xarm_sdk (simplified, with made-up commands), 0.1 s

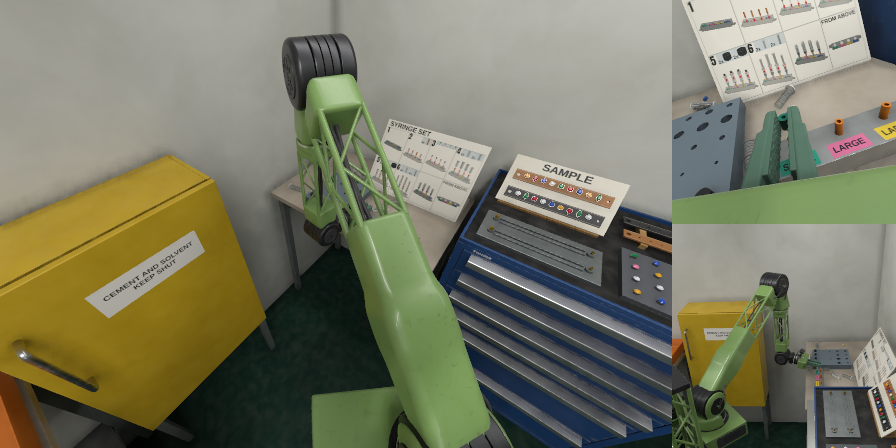R 782 -10 86, 60 -78 -17, -79 -61 0, 10. Base. Head -5 44. Camera 22 187 741, 72 -6 -69, -9 -100 0
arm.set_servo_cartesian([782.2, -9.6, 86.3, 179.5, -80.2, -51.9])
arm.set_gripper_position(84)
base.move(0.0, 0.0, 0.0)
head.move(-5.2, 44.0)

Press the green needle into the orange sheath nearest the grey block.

arm.set_servo_cartesian([782.0, -9.6, 71.9, 179.6, -80.2, -51.9])
arm.set_gripper_position(4)
base.move(-0.1, 0.1, 0.0)
